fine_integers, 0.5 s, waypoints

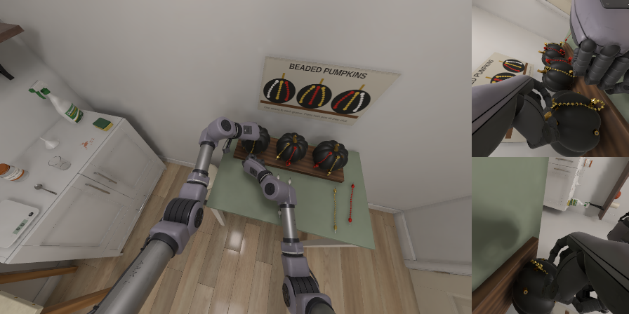R 601 -90 929, 88 -24 -40, 23 97 -8, 11, tips 16 28 109, 23 65 110, 5 43 74, -11 40 66, -27 38 59. L 686 -75 986, 51 -14 -85, 6 99 -13, 9, tips 16 -29 109, 22 -62 107, 5 -43 74, -11 -40 66, -27 -37 60. Base. Head 0 60. Camera 227 0 1592, 50 0 -87, 0 -100 0
60094,-8992,92888,1759,19853,-2280,1094,1559,2820,10862,2251,6487,10979,500,4341,7389,-1130,3998,6600,-2706,3770,5947,68557,-7472,98577,283,25942,-1956,883,1588,-2864,10851,2229,-6186,10742,500,-4308,7375,-1130,-3995,6572,-2695,-3716,5954,0,0,0,16,10461

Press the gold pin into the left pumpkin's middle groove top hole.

60101,-9040,92939,1718,19895,-2244,1110,1531,2861,10884,2285,6463,11051,500,4291,7383,-1154,4022,6573,-2735,3763,5956,67488,-6759,100104,205,25924,-1848,1240,1599,-2800,10863,2337,-7219,11514,500,-4337,7348,-1170,-4036,6497,-2746,-3705,5963,0,-8,-3,11,10463
